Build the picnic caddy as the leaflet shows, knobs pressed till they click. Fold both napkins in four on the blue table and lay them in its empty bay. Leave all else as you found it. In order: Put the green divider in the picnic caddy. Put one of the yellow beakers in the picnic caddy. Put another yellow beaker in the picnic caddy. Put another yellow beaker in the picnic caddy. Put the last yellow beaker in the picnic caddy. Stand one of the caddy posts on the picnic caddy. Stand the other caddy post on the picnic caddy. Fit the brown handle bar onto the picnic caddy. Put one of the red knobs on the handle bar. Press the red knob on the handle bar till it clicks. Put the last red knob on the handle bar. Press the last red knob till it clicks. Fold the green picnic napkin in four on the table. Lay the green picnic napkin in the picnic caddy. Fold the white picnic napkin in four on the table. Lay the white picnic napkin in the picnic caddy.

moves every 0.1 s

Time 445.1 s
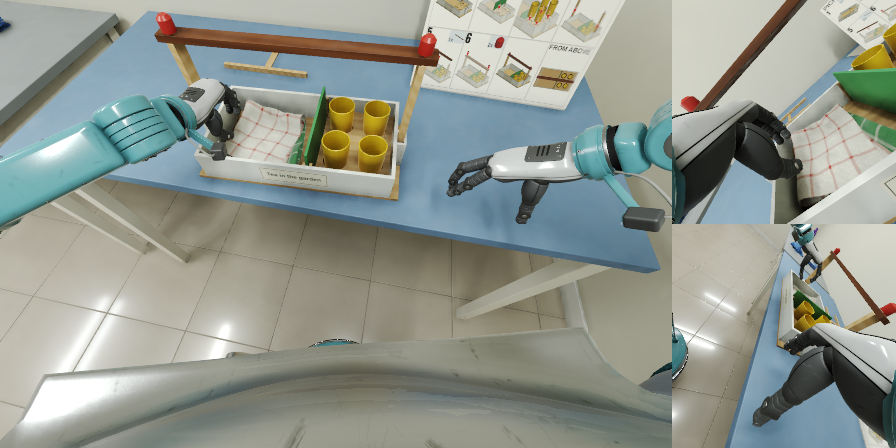C561 R563593312500600500414500551096t515488623i521605625m504606626e634534250 L445593363506590542486543411036t515478624i521428625m504428625e383561272

L502508513503500499500t500497500i500505500m500505500
L502508513t500497500i500505500m500505500
L502508513t500496500i500505500m500505500
L502509513499500500500t500496500i500506500m500505500
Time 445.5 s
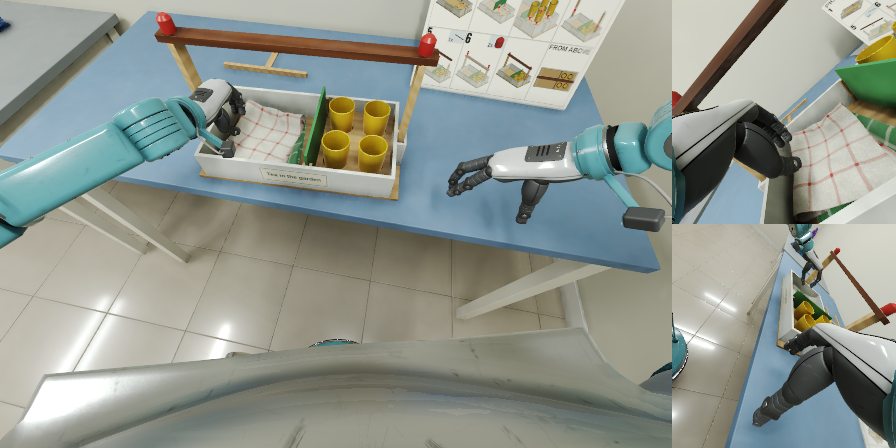C561 R563593312500600500414500551096t515488623i521605625m504606626e634534250 L446597369507590544486544411026t515475624i521434626m504434625e387563274

L502508514t500496500i500506500m500505500
L502508514499500501500t500496500i500506500m500505500
L502508513498500501500t500496500i500506500m500505500
L502508513t500496500i500506500m500505500
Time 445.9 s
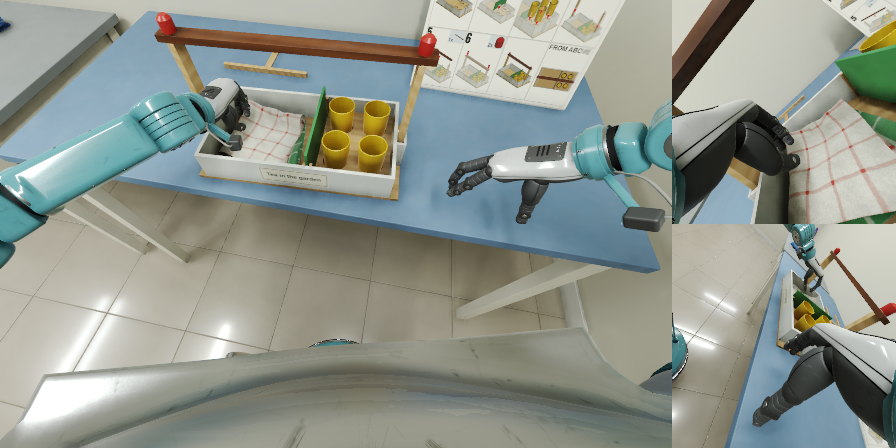C561 R563593312500600500414500551096t515488623i521605625m504606626e634534250 L447601374506591541486542410015t516470624i521441626m504440625e391564278

L503508514498500500500t500496500i500506500m500505500
L502509514498500500500t500496500i500506500m500505500e509497511
L502508514497500500500t499496500i500506500m500505500
L501507513496500501500t499495500m500505500
